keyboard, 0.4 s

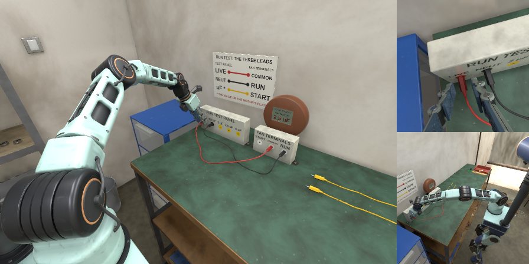R -21 482 964, 35 87 33, 70 -1 -71, 35. Base. Camera 558, -4 50 86, 100 7 0

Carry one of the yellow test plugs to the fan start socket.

> a3 r32 s25 q2
